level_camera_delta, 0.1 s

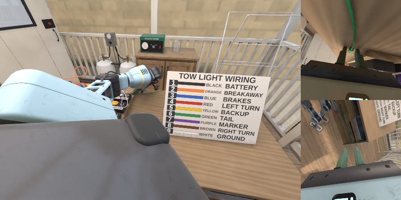R 445 247 -249, -17 81 56, 23 -52 82, 21. L -112 483 684, -69 72 13, -18 0 -98, 26. Base. Head 63 39. Camera 1358, 0 63 78, 100 0 0

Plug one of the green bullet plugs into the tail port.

R500500500 L501503501500500500501 E499500
